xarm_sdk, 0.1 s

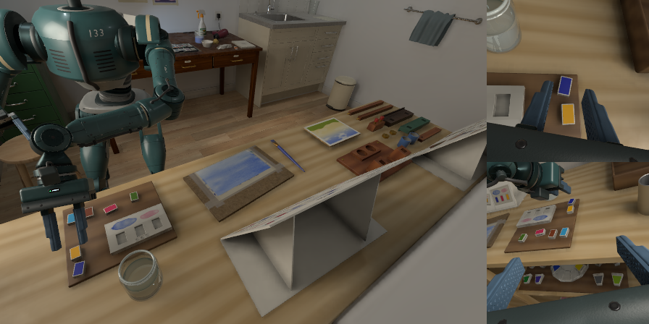R 441 -141 142, 73 57 -38, 56 -82 -14, 110. L 688 48 78, 68 8 -73, 12 -99 1, 36. Base. Camera 1005 303 531, -72 23 -65, 24 97 7
right.set_servo_cartesian([441.3, -141.1, 142.3, -160.2, -66.0, 16.4])
right.set_gripper_position(850)
left.set_servo_cartesian([687.7, 48.3, 78.0, 179.3, -42.9, 7.4])
left.set_gripper_position(276)
base.move(0.0, 0.0, 0.0)

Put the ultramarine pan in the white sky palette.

left.set_servo_cartesian([696.3, 49.3, 71.0, 179.3, -42.9, 7.4])
left.set_gripper_position(214)
base.move(0.1, -0.1, 0.0)
